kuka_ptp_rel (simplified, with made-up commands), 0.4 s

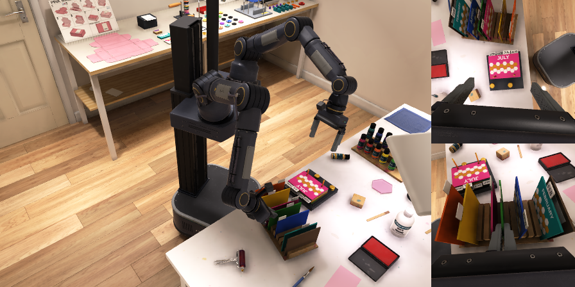R joints 29 57 -44 80 73 74 32, 457 -474 849, 46 53 -72, 76 -65 0, 3. L joints -35 67 -7 54 9 64 81, 536 -174 997, -7 -33 -94, -80 59 -14, 110. Torso joints 573. Base. Camera 623 -1262 1826, -35 69 -64, 89 45 0

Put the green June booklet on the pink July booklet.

R: PTP_REL {A1 -0.20, A2 -0.71, A3 -0.73, A4 0.10, A5 -0.34, A6 0.80, A7 0.32}
R: GRIP(0.0)
L: PTP_REL {A1 0.01, A2 0.02, A3 0.00, A4 0.03, A5 0.00, A6 -0.05, A7 -0.01}
